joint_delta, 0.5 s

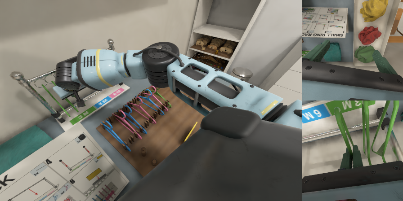R joints 121 5 -104 59 67 -51 54, 738 3 153, 62 14 -77, -23 97 0, 5. L joints 47 124 12 106 132 -107 21, 315 443 461, 0 0 -100, 0 100 0, 110. Torso joints 377. Base. Head -37 47. Camera 189 -48 539, 54 -41 -73, -61 -80 0

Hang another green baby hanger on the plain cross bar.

R477477503447500518475495
